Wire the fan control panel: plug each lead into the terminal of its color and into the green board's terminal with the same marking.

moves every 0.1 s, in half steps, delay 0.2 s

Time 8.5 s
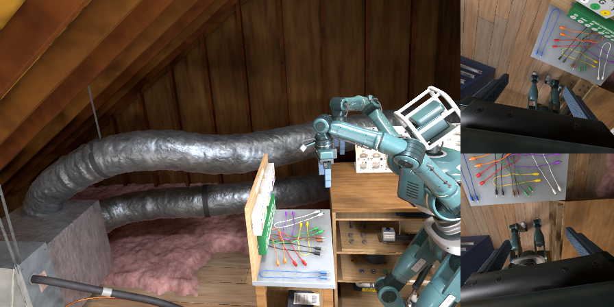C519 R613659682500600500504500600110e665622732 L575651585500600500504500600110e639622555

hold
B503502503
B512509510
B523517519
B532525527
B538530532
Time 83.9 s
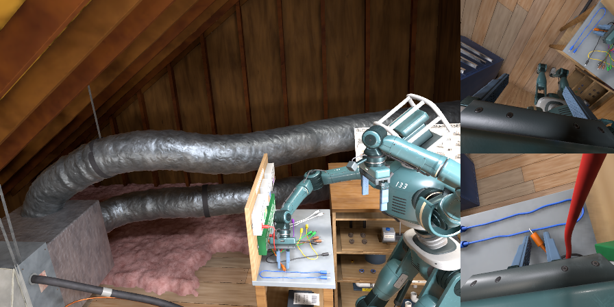C519 R532760606491588454402500519027e583696687 L602651533499600500486500599110e657627491

R498506496
R498504496500500500474
hold
hold
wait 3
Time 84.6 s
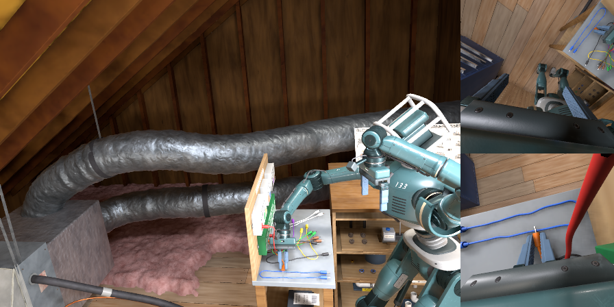C519 R532760605491588454402499519013e583696687 L602651532500600500486500599110e657627491

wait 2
R502492498500502500500
R504478498500506500500
R500462500500520500500
R498458502500532498500
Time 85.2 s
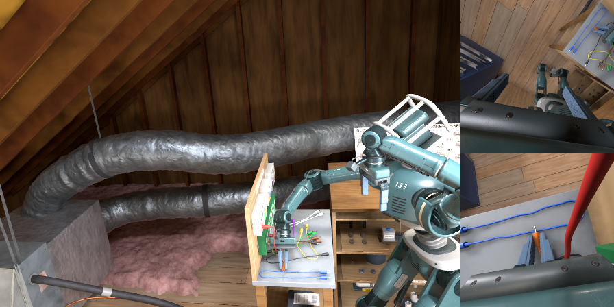C519 R532759605490588454402500520012e583695687 L602651533500600500486500599110e657627491

R496460502500536498500
R496468500500534500500e497470506
R496480500500522500500
hold
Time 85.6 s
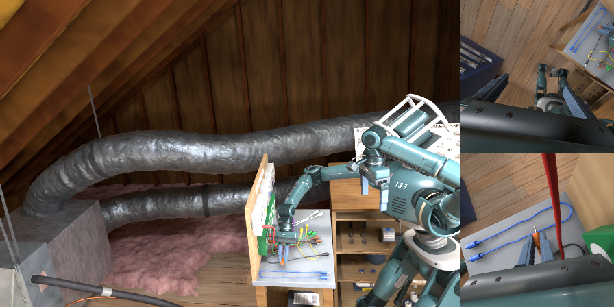C519 R532751605480588458409500542012e583691689 L602651533500600500486500599110e657627491

hold
hold
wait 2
R502496502500502500500
R512478505500506500500
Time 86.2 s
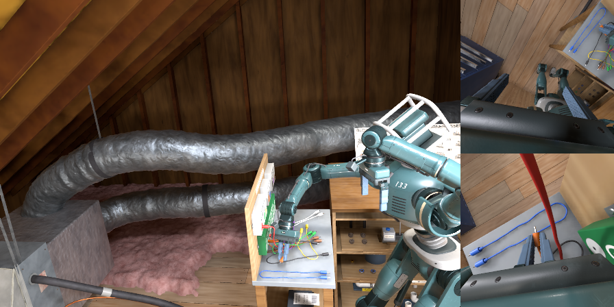C519 R531749605478588459412500548012e583688690 L602651533500600500486500599110e657626491

R525456511500510500500
R540446520500518500500
R549444531500524500500
R548442545500528498500
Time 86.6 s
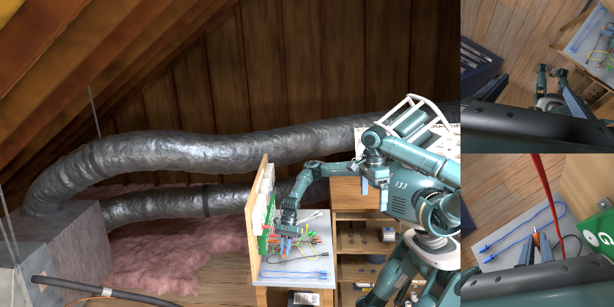C519 R535743607475588460415500553012e584685693 L602651533500600500486500599110e657626491

R540438557500528498500
R529434565500528498500
R520430575500528498500e542464557
R516432580500528500500
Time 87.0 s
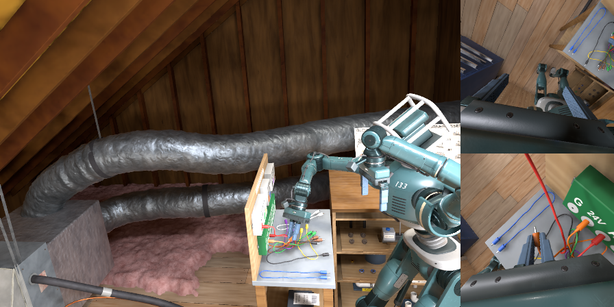C519 R545729618467588466428500569012e589679704 L602651533500600500486500599110e657626491

R516434582500528500500
R516436582500528498500
R516440582502528498500
R514450578502528498500
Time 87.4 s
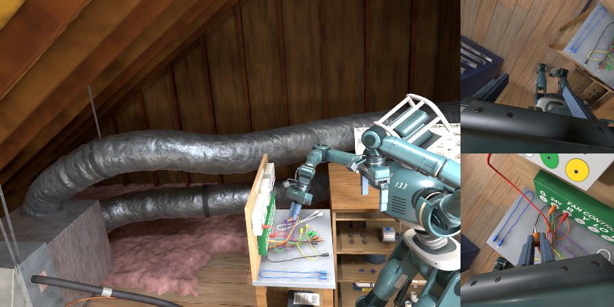C519 R548715635461588473445500583012e599673716 L602651533500600500486500599110e657627491

R512456574500528500500
R511466566500526500500
R508476559500528500500
R495488550500528498500
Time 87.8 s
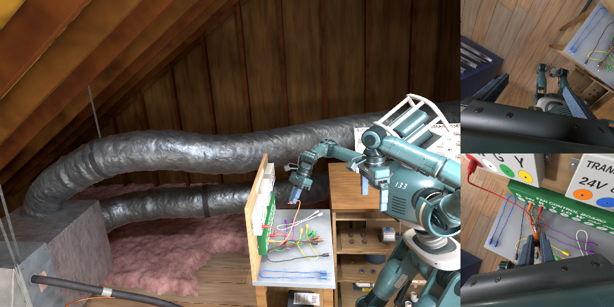C519 R551704651456588482463500593012e610670724 L602651533500600500486500599110e657627491

R482498540502528498500
R471504529502528500500e492494495
R462510520500528500500e483492488
R456510514500528500500e476492483
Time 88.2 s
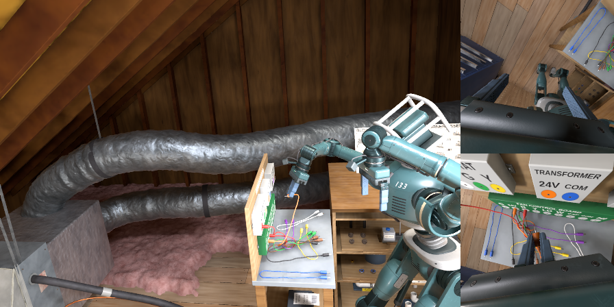C519 R550702662454588493484500599012e614670727 L602651533500600500486500599110e657627491

R455510509500528500500
R457510508500528500500
R463510506500528500500
R473504505500520500500
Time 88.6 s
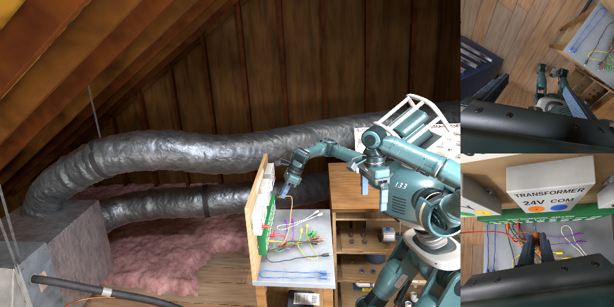C519 R540704665453588502505500600012e609669724 L602651533500600500486500599110e657627491

R484502502500512500500
R492500501500506502500
R496500502
R500500502500502500500
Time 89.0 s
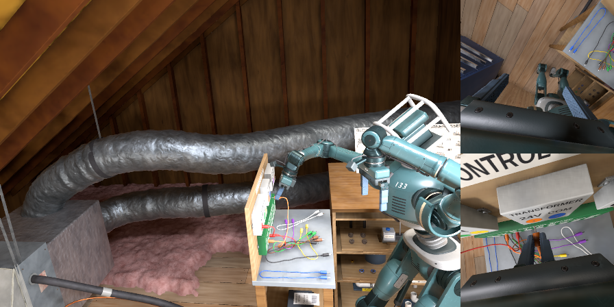C519 R535705665454588509519500598012e604668720 L602651533500600500486500599110e657627491

hold
R500500498
hold
hold
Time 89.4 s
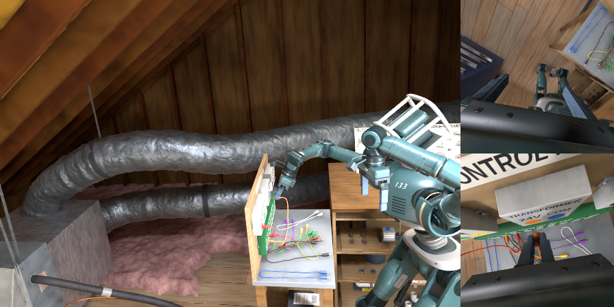C519 R535705666454588509520500598012e604668720 L602651533500600500486500599110e657627491

hold
R498502502
R494504501
R492504503
R490502503
R490500503
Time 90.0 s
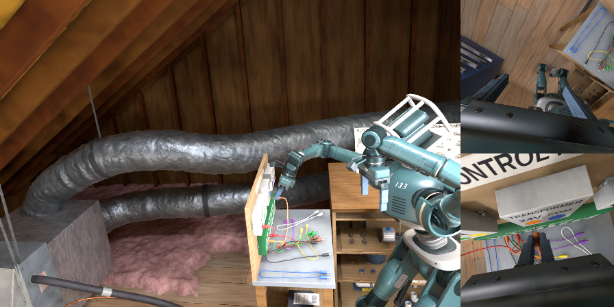C519 R534705666454588509520500598012e604668719 L602651533500600500486500599110e657627491

R490498501
R490498501
R488500503
R486500503
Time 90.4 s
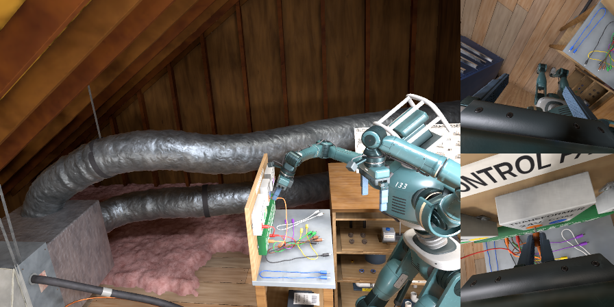C519 R532706666454588509520500598012e603669719 L602651533500600500486500599110e657627491

R483500504
R483498504
R481498504
R477500506
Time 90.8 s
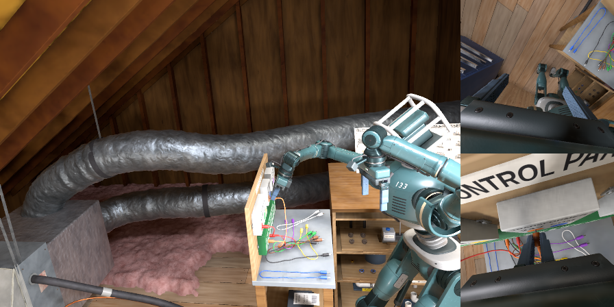C519 R530706666455589509520500598012e602669718 L602651533499600500486500599110e657627491

R475500505
R471500507
R471498507
R469498507
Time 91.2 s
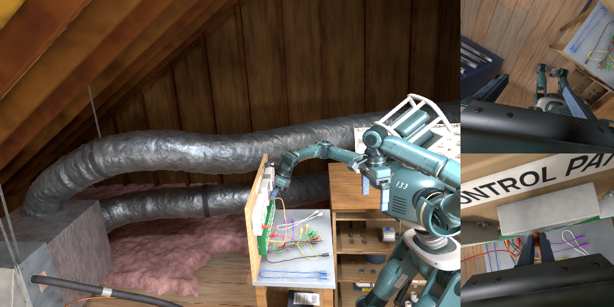C519 R529706667456589509520500598012e601669717 L603651532499600500486500599110e657627491

R465498508
R494504501500500500500
hold
hold
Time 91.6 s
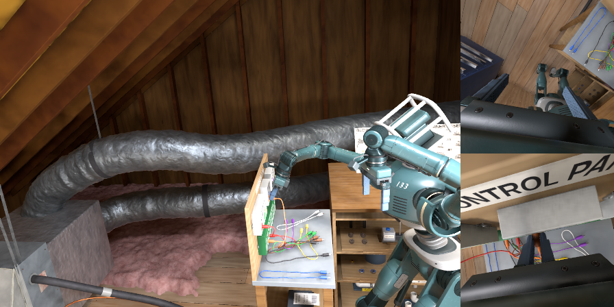C519 R529706667458590509520499598013e600668716 L603651532499600500486500599110e657627491

hold
hold
hold
R498504500
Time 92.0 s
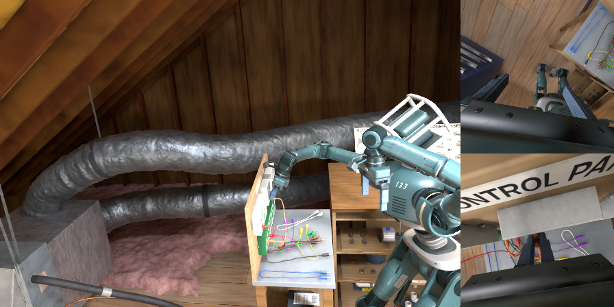C519 R529706667458590509520499598012e601669716 L602651533499600500486500599110e657627491

R502504498
hold
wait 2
R502504498500500498513
hold
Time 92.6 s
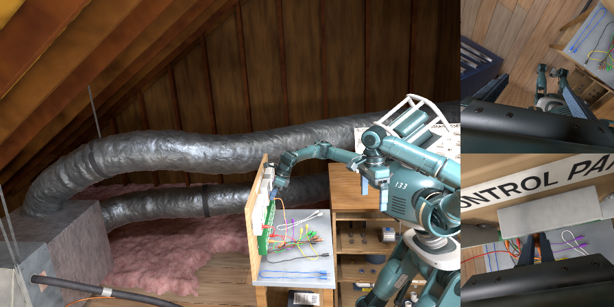C519 R529706667457590509520500598012e601669717 L602651533500600500486500599110e657627491

hold
hold
R504496500500502500523
R512486499500504500500
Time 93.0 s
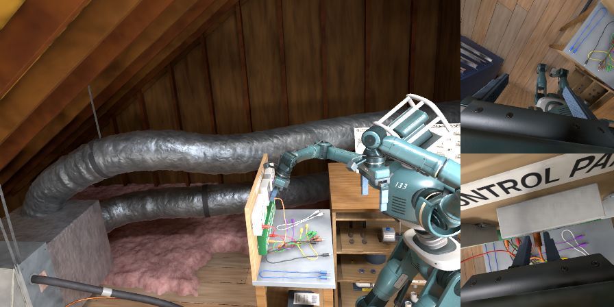C519 R529706667458590509520499598025e601669716 L602651533500600500486500599110e657627491

R530478497500510502500
R557476498500516504500
R580488506502524504500
R594510520502532502500
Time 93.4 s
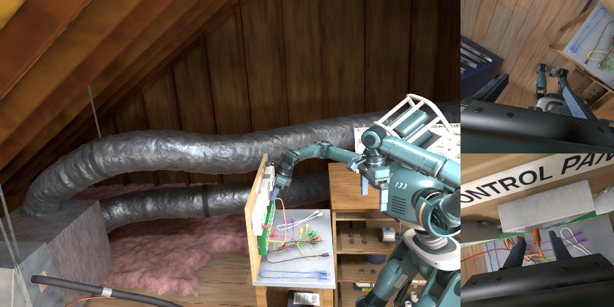C519 R532704666458590511524500597048e602668717 L602651533500600500486500599110e657627491

R587536537502536504500
R569560553504536504500e547516535
R545578565504536502500
R521584571504538502500
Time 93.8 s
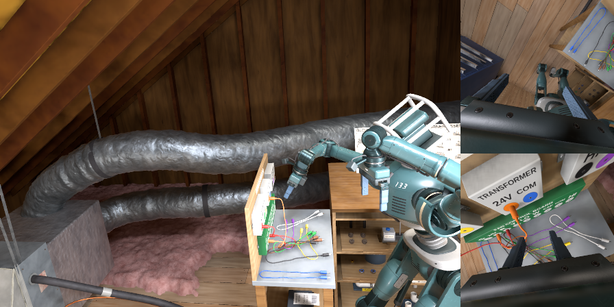C519 R550705670457588521544500590048e609669723 L602651532500600500486500599110e657627491

R503588571504538504500
R489588569504536504500
R481588568504536502500
R473588564504536502500
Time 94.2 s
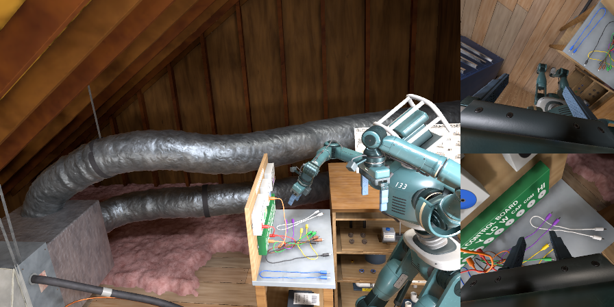C519 R556723685462586534567500574048e617675729 L602651533500600500486500599110e657627491

R472586555506536505500
R473580543506536505500e468518481
R481562528504530502500e466510478
R491538513502522502500e474510481
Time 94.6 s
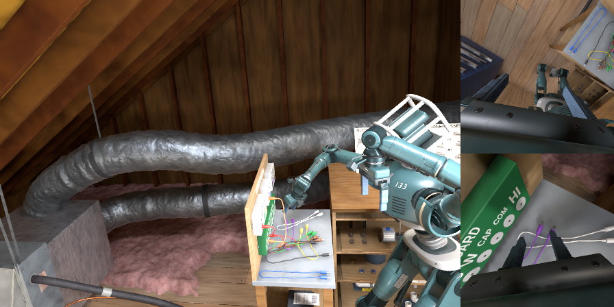C519 R551742699471584546585500553048e615680728 L602651533500600500486500599110e657627491

R496520504502514502500
R500512500502508500500
R500506500
hold
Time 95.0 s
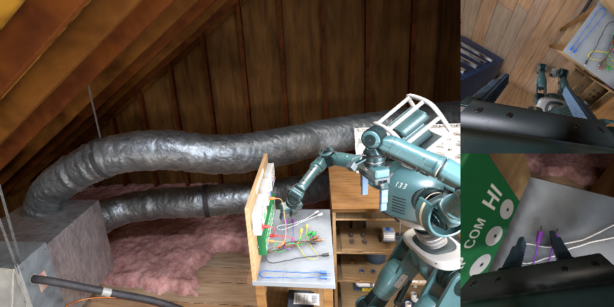C519 R548752703479582553593500537048e609683724 L602651533500600500486500599110e657626491

hold
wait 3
R500500500500500500482
hold
hold
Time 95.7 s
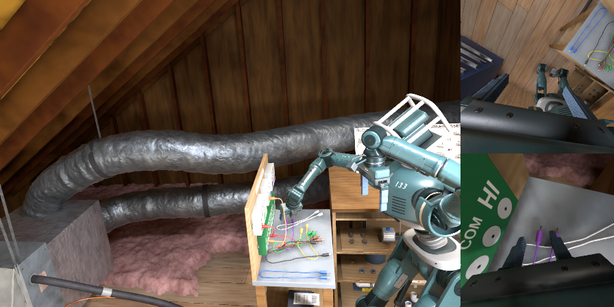C519 R548753703480582553593500536048e609683724 L602651533500600500486500599110e657627491

hold
hold
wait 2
R500504504
R499508508
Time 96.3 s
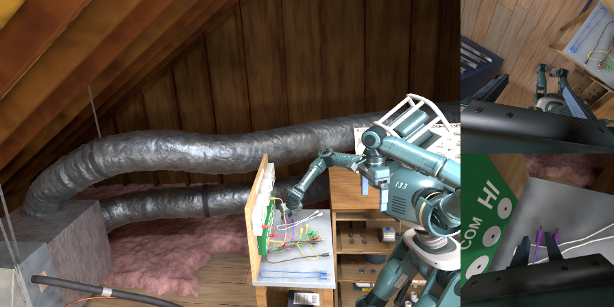C519 R548753703480582554593500536030e609683724 L602651533500600500486500599110e657626491

R499508510
R499508510500502502500
R499508508
R500510504
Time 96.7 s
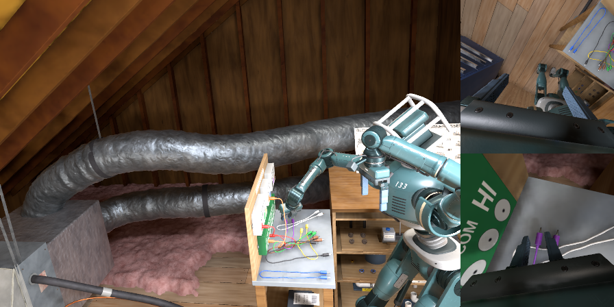C519 R548754704480582554594500535030e609683724 L602651533500600500486500599110e657626491

R498512500
R498512500
R500510500
R502512500
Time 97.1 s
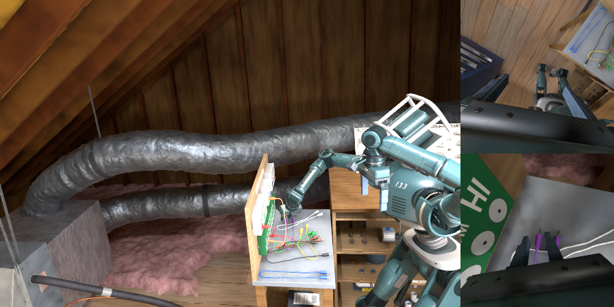C519 R548756705480582554594501535030e609684724 L602651533500600500486500599110e657626491

R500512498
R500510500
R500508500
R500506500
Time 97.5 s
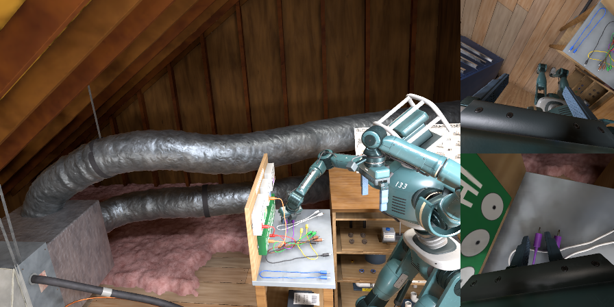C519 R548759705480582554594501535030e609685723 L602651533500600500486500599110e657626491

R500504500
hold
hold
R500506500498500500470
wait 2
